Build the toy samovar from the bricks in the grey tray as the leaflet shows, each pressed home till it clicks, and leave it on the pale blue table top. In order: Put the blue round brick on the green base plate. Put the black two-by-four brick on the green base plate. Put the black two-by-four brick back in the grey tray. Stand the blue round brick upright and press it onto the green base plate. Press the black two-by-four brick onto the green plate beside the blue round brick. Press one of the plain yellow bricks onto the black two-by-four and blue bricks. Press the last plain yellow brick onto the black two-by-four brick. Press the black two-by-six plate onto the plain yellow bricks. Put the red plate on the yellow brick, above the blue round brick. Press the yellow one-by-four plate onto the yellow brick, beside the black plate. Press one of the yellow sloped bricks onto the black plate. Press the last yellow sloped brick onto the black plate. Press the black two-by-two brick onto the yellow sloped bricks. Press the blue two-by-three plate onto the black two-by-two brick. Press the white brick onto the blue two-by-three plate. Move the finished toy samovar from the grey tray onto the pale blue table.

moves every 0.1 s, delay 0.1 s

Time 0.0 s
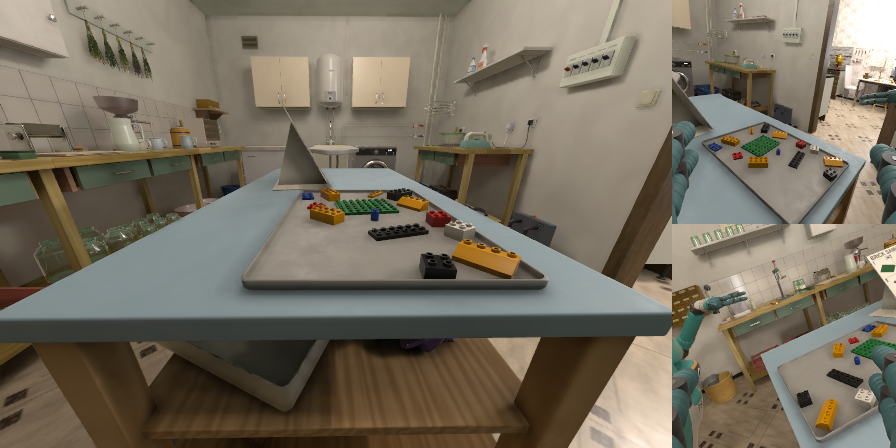C520 R585478291404507528529528591126t500425646i512574647m488574647e622518218 L439466285576507565565496425126t500575645i512426647m488426647e369505191 E485520

hold
R500496500e497503506 L500496500e502503503
R500489499501500500500e491505515 L500488499501500500500e506504509
R500480499e488501521 L500480499e508499511
R500474500501500500500e490494522 L499474499e507492512
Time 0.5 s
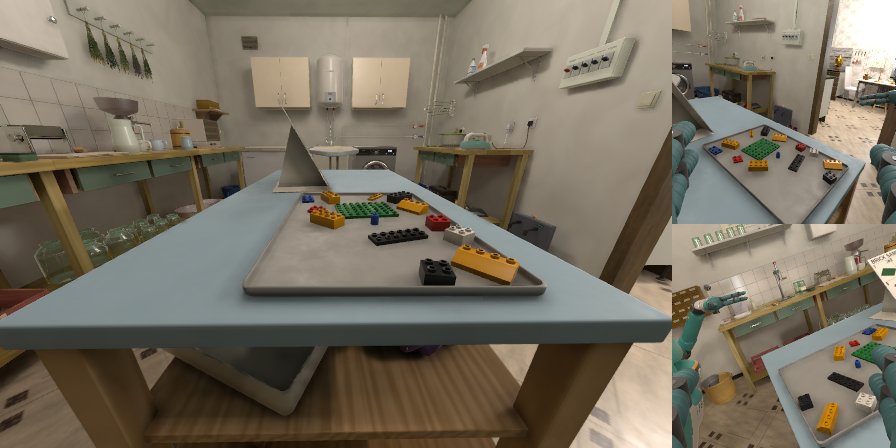C520 R585478290404506529529527592126t500425646i512574647m488574647e621522221 L439465284576506565565496424126t500575645i512426647m488426647e370509193 E485520

R500472500e492489520 L499472499500500500500e506487512
R500475499e493487516 L500476500e506487508
R500480500e492487513 L500481500e508488505
R500489501499500500500e489489509 L499489501e512492500
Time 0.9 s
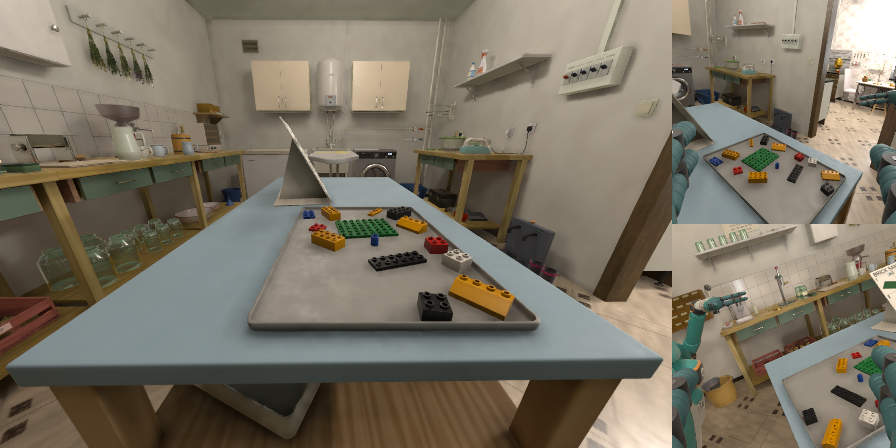C520 R585477289404506529529527592126t500425646i512574647m488574647e618529228 L440464282576506565565497424126t500575645i512426647m488426647e374515196 E485520

R500498501498500500500e490494505 L499499502499499500500e511498498
R500502501e495499502 L499504502
L500503500499500500500
hold
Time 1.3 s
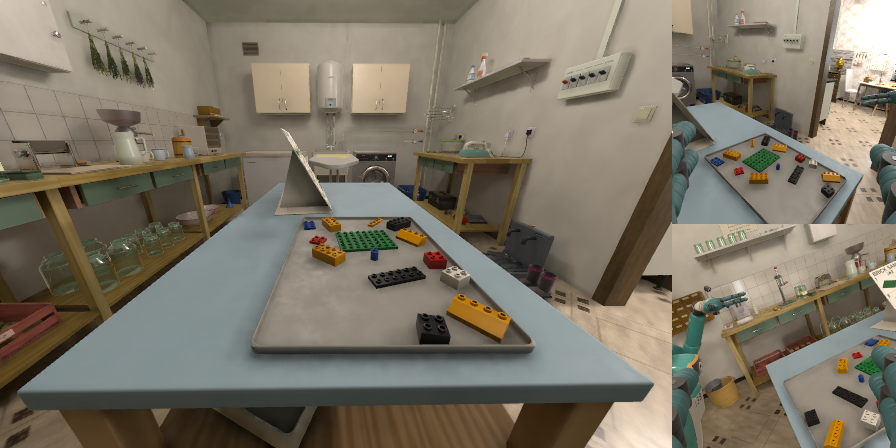C520 R585482289404506528529529591126t500425646i512574647m488574647e614533230 L440470283575507565566496425126t500575645i512426647m488426647e378520195 E485520

hold
L500498500 E497502
E478512
E448529
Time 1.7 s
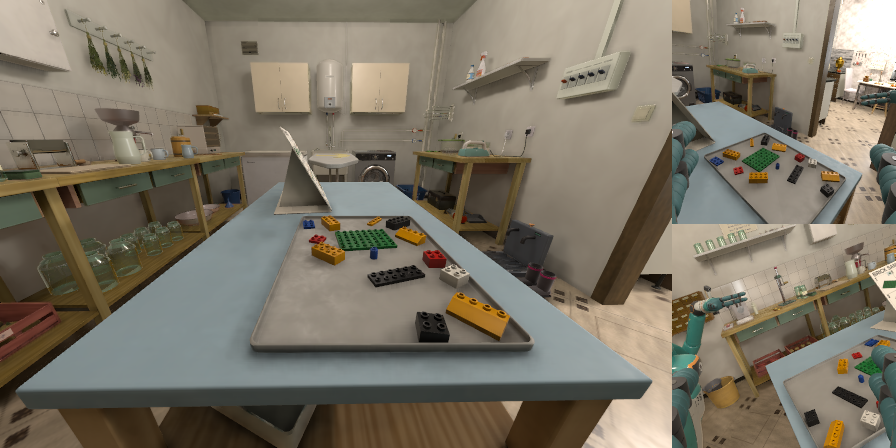C521 R585482289404506528528529592126t500425646i512574647m488574647e614532231 L439469282575507566566496425126t500575645i512426647m488426647e378519194 E485521

L500500500 E417547
E400557
E402555
E426541
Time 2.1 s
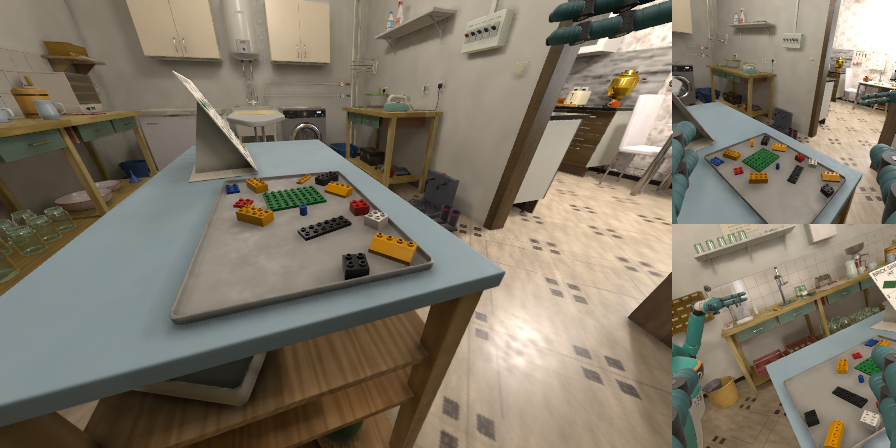C532 R559477315400506495497529596126t500425646i512574647m488574647e606528269 L424465260549507587587496451126t500575645i512426647m488426647e395514157 E466532

hold
hold
hold
hold
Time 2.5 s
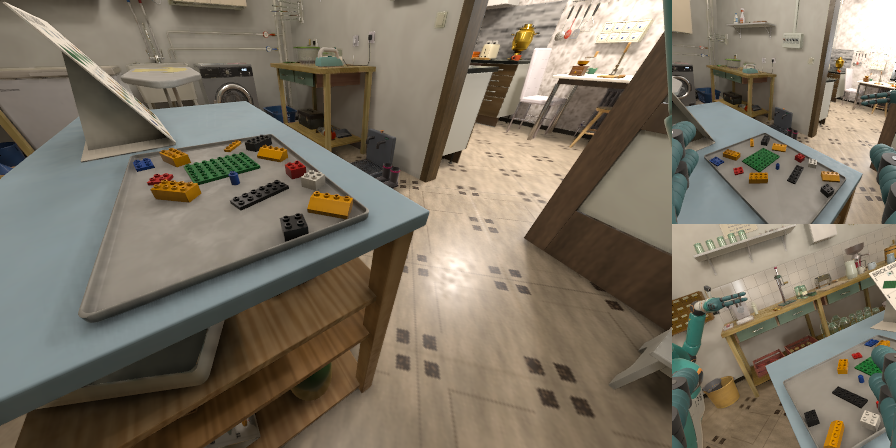C538 R541474326403506475478529593126t500425646i512574647m488574647e595525290 L419462246531507595595496469126t500575645i512426647m488426647e410512139 E454538

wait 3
B500499501
B499495503
B498490506
B497484508
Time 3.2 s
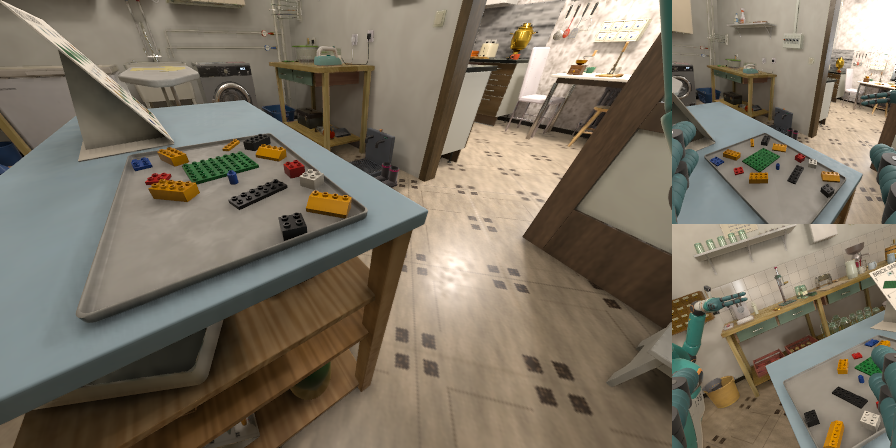C538 R540474326403506475478528593126t500425646i512574647m488574647e596525291 L419462245531507595595496469126t500575645i512426647m488426647e411512139 E454538

B497479511
B496475514
B495471517
B495468518
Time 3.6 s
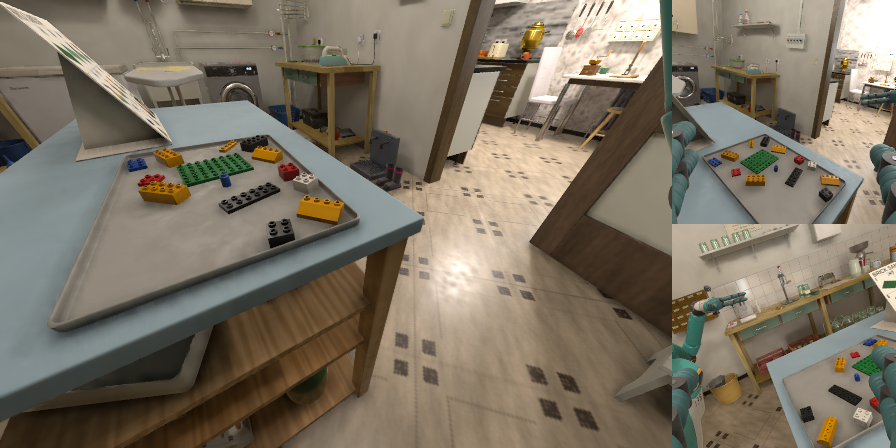C538 R540474326403506475478528593126t500425646i512574647m488574647e595525291 L419462245531507595595496469126t500575645i512426647m488426647e410512139 E454538

B494465519
B494464520
B494464521
B494464521
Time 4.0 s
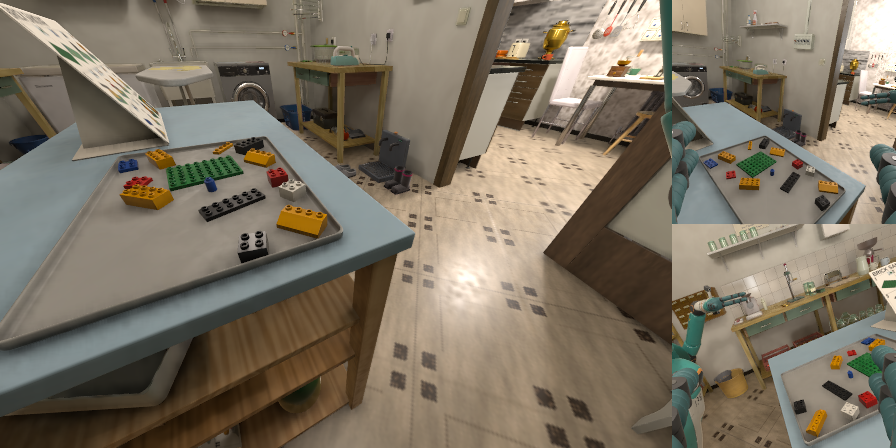C538 R540474326403506475478529593126t500425646i512574647m488574647e595525291 L419462245531507595595496469126t500575645i512426647m488426647e410512139 E454538

B494464520
B495466519
B495468518
B495472516
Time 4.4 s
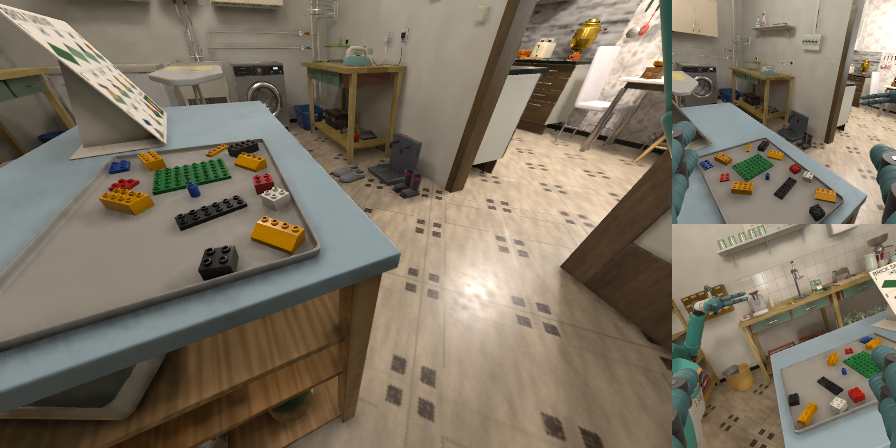C538 R540474326403506475478528593126t500425646i512574647m488574647e595525291 L419462245531507595595496469126t500575645i512426647m488426647e410512139 E454538

B496476514
B497480511
B498485508
B498490506
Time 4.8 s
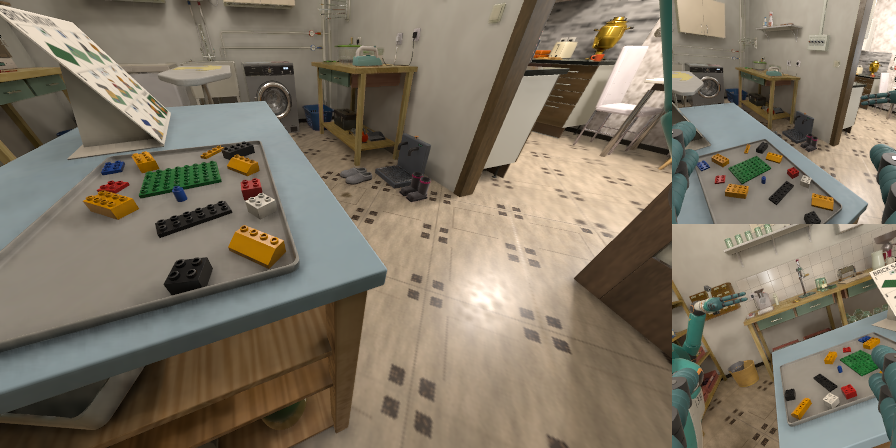C538 R540474326403506475478528593126t500425646i512574647m488574647e595525291 L419462245531507595595496469126t500575645i512426647m488426647e410512139 E454538

hold
B500499501
B500499500
B500498501
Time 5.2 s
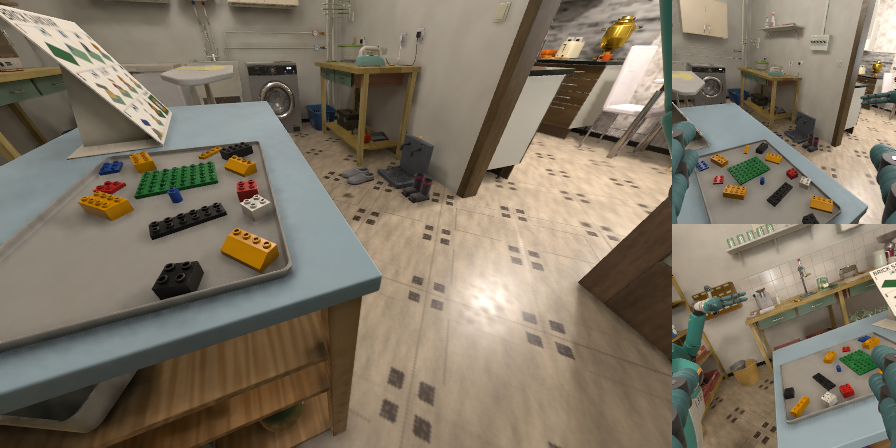C538 R540474326403506475478528593126t500425646i512574647m488574647e595525291 L419462245531507595595496469126t500575645i512426647m488426647e410512139 E454538

B499497502
B499496502
B499495502
B499494503
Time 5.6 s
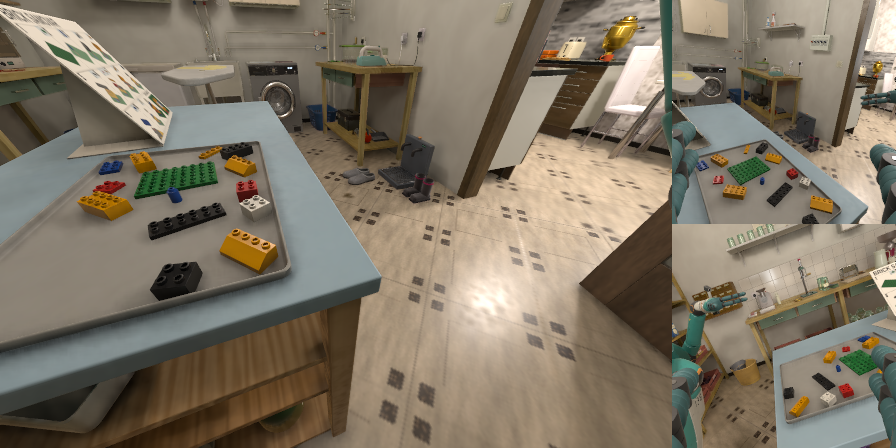C538 R540474326403506475478528593126t500425646i512574647m488574647e595525291 L419462245531507595595496469126t500575645i512426647m488426647e410512139 E454538

B499493504
B499493504
B499492504
B498492505
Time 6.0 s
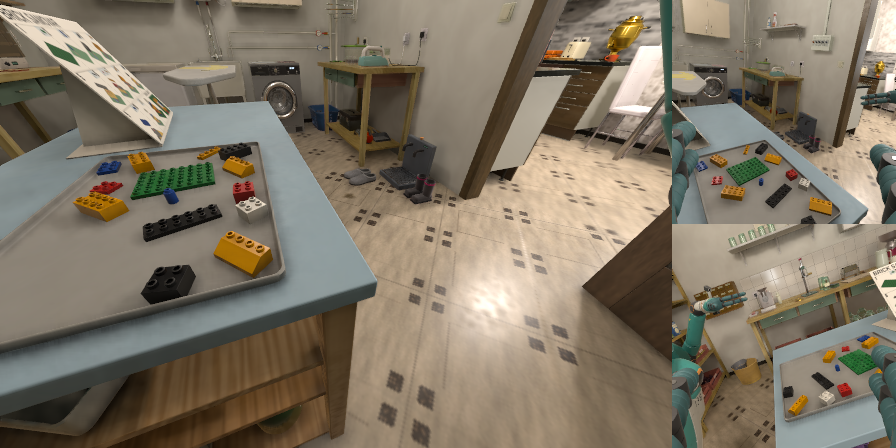C538 R540474326403506475478529593126t500425646i512574647m488574647e595525291 L419462246531507595595496469126t500575645i512426647m488426647e410512139 E454538

B498491505
B498490506
B499490506
B499490506
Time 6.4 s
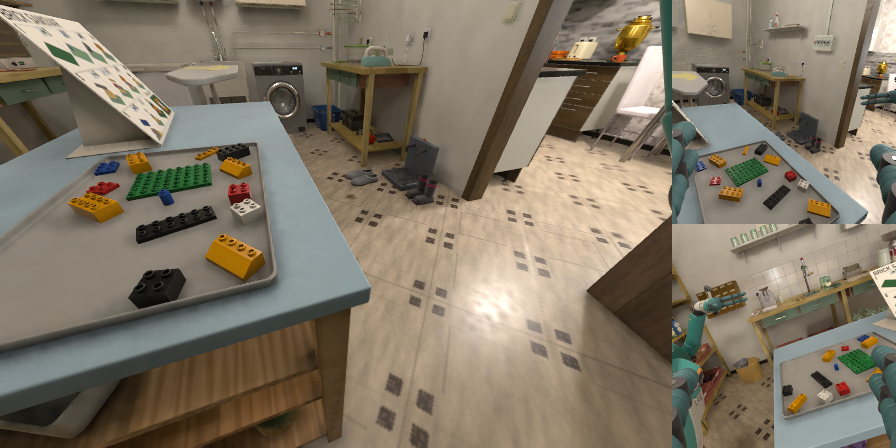C538 R540474326403506475478528593126t500425646i512574647m488574647e595525291 L419462245531507595595496469126t500575645i512426647m488426647e410512139 E454538

B498490505
B498490506
B498489506
B498489506
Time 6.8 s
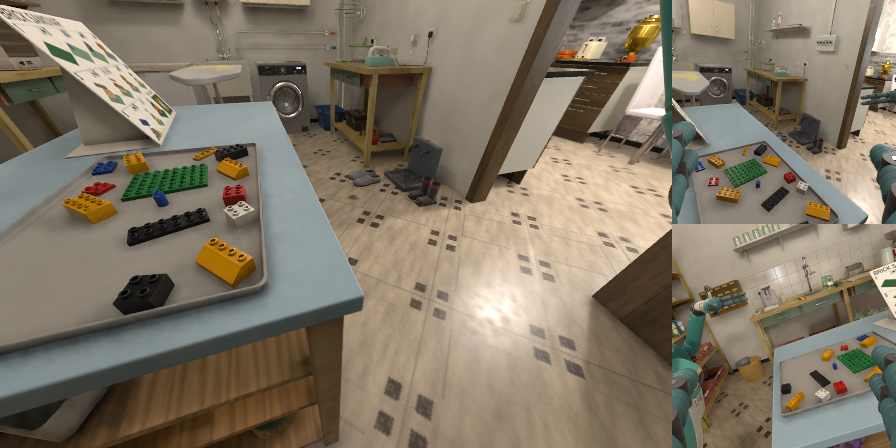C538 R540474326403506475478528593126t500425646i512574647m488574647e595525291 L419462245531507595595496469126t500575645i512426647m488426647e410512139 E454538

B498489506
B498490506
B498490506
B498490506
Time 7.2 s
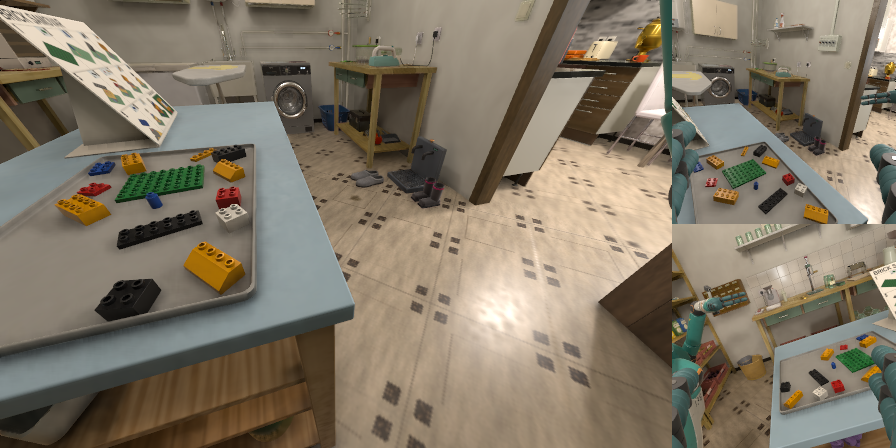C538 R540474326403506475478529593126t500425646i512574647m488574647e595525291 L419462246531507595595496469126t500575645i512426647m488426647e410512139 E454538

B499490505
B499491505
B499492505
B498492504
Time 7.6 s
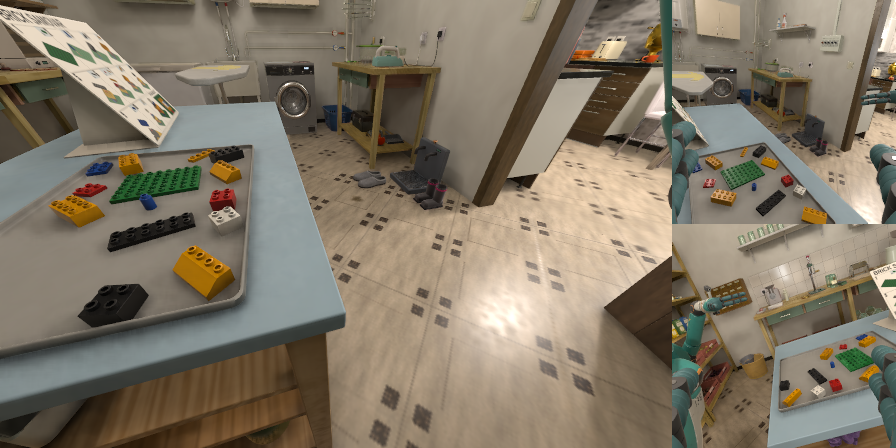C538 R540474326403506475478529593126t500425646i512574647m488574647e595525291 L419462246531507595595496469126t500575645i512426647m488426647e410512139 E454538

B498493504
B499494504
B499494503
B499495502
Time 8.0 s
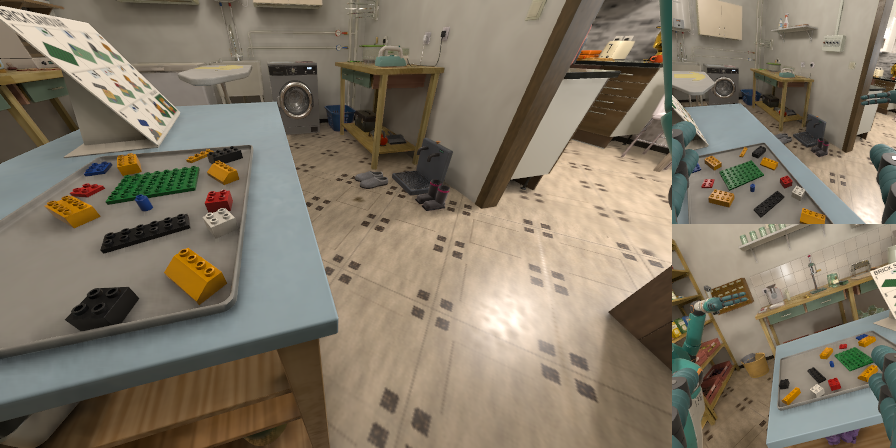C538 R540474326403506475478528593126t500425646i512574647m488574647e595525291 L419462245531507595595496469126t500575645i512426647m488426647e410512139 E454538

B499496502
B500497502
B500498502
hold
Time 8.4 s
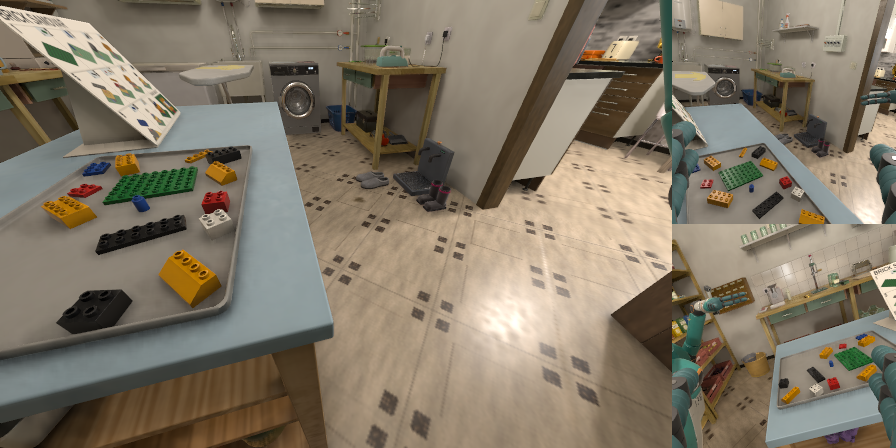C538 R540474326403506475478528593126t500425646i512574647m488574647e595525291 L419462245531507595595496469126t500575645i512426647m488426647e410512139 E454538

hold
hold
hold
hold
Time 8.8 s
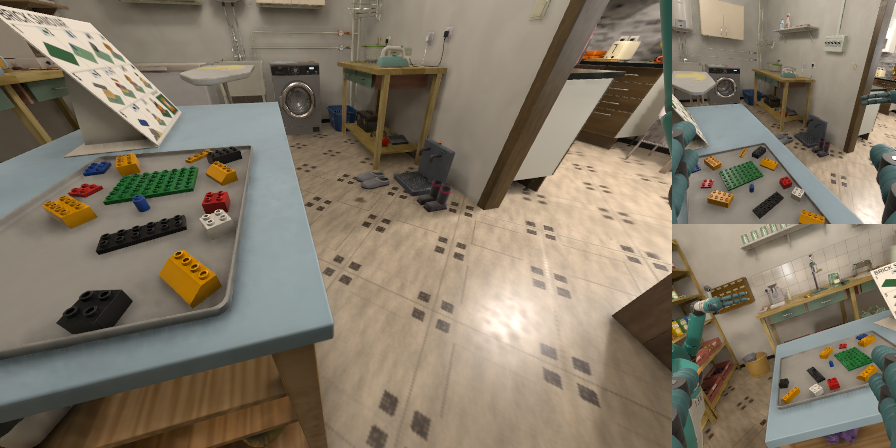C538 R540474326403506475478528593126t500425646i512574647m488574647e595525291 L419462246531507595595496469126t500575645i512426647m488426647e410512139 E454538

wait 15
B500499501
B498497505
B495493512
B492487520
B489482528
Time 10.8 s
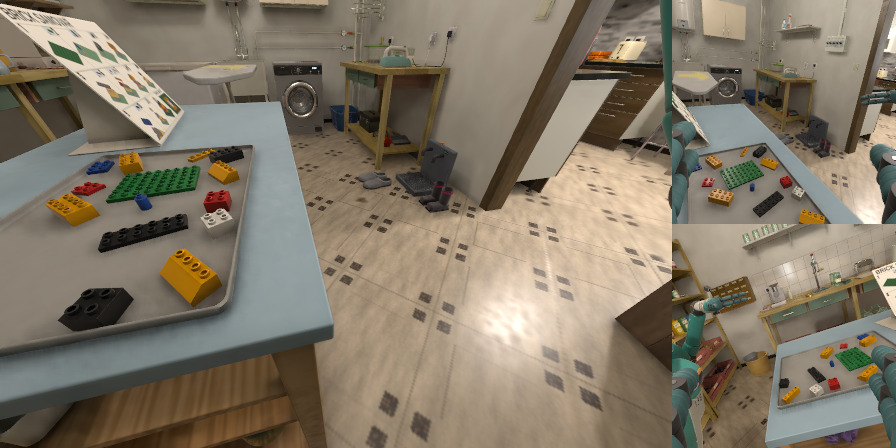C538 R540474326403506475478529593126t500425646i512574647m488574647e596525291 L419462246531507595595496469126t500575645i512426647m488426647e411512139 E454538

B486478535
B484474541
B482470547
B481467551
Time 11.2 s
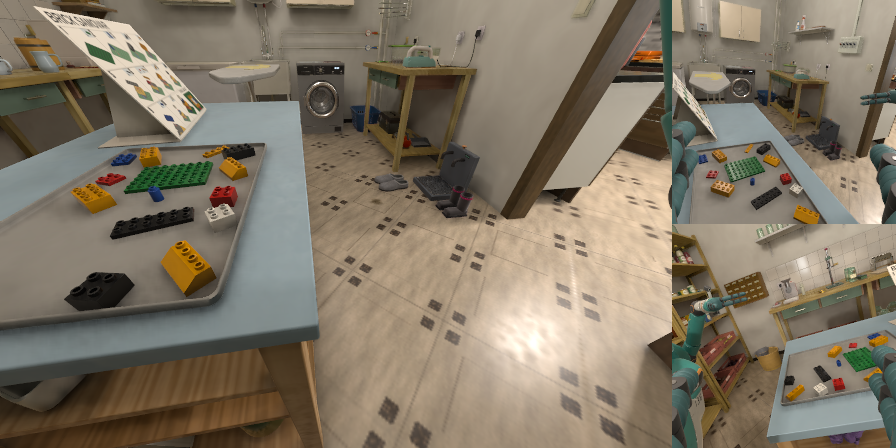C538 R540474326403506475478528593126t500425646i512574647m488574647e595525291 L419462245531507595595496469126t500575645i512426647m488426647e410512139 E454538

B480465555
B479463558
B478462560
B477462561
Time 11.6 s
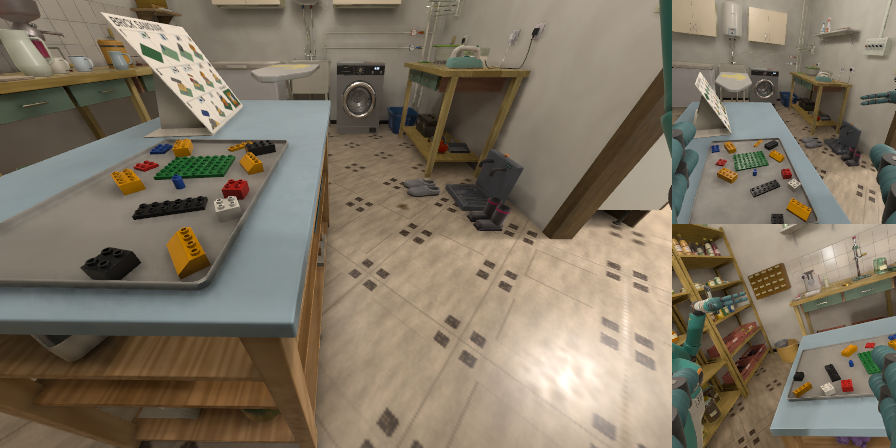C538 R540474326403506475478528593126t500425646i512574647m488574647e595525291 L419462245531507595595496469126t500575645i512426647m488426647e410512139 E454538

B477462561
B478462560
B479463557
B480465554
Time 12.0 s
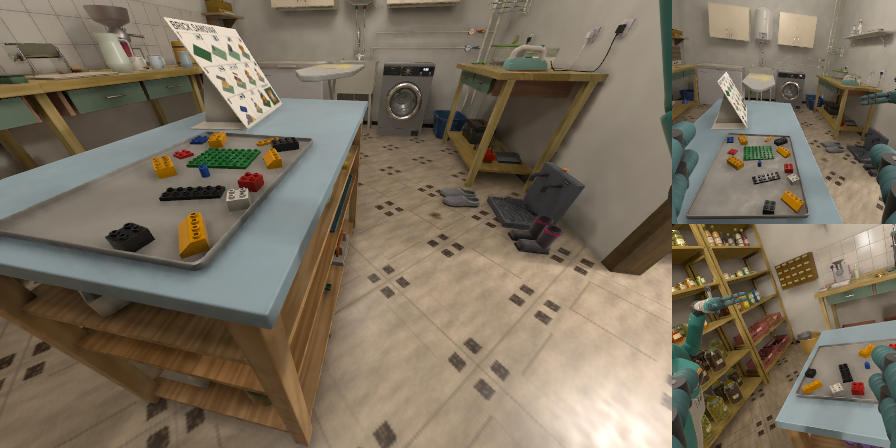C538 R540474326403506475478528593126t500425646i512574647m488574647e595525291 L419462245531507595595496469126t500575645i512426647m488426647e410512139 E454538

B482468550
B483472545
B485476539
B488480532
